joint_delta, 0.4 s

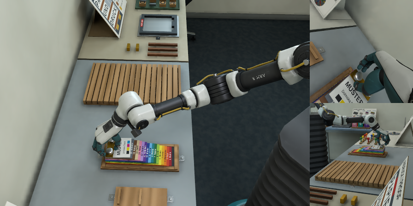R joints 15 41 72 37 -54 4, 490 -559 888, 0 0 -100, 97 -26 0, 33, tips 15 23 124, 24 70 125, 6 71 125, -10 40 66, -22 39 60. Torso joints 438. Base. Camera 747 57 1853, -41 -54 -74, -79 61 0

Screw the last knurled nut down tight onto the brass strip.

R500496494498506497501t500500500i500500500m500500500r500500499l500500501 B500500500
